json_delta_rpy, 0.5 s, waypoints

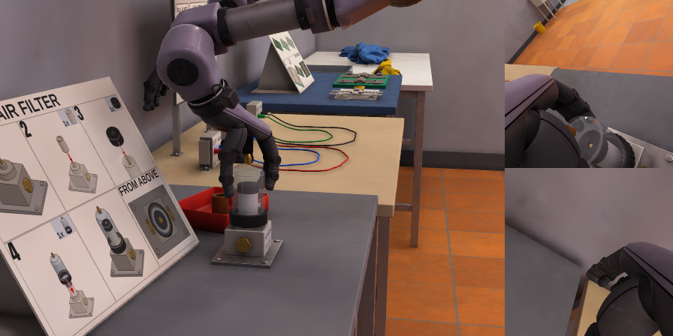R 621 46 173, 0 0 -100, 100 0 0, 96, tips 15 -12 123, 26 105 124, 5 106 125, -16 106 122, -40 102 103. L 353 360 111, 0 1 -100, 46 89 1, 59, tips 15 -10 124, 24 -84 125, 5 -84 125, -11 -40 65, -27 -38 59. Base. Camera -59 1463 410, 33 -91 -23, -94 -34 0

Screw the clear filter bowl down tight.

{"right": {"position": {"x": 0.1, "y": -0.6, "z": 0.0}, "thumb": {"thumb_x": -0.1, "thumb_y": 0.0, "thumb_z": 0.0}}, "left": {"position": {"x": -0.5, "y": -1.8, "z": 0.5}, "rotation": {"roll": -0.4, "pitch": -0.3, "yaw": 65.6}, "thumb": {"thumb_x": 0.1, "thumb_y": -0.5, "thumb_z": 0.0}, "index": {"index_x": 0.0, "index_y": -0.3, "index_z": 0.0}, "middle": {"middle_x": 0.0, "middle_y": 0.1, "middle_z": 0.0}, "ring": {"ring_x": 0.0, "ring_y": 0.0, "ring_z": 0.5}, "little": {"little_x": 0.0, "little_y": 0.1, "little_z": 0.4}}}
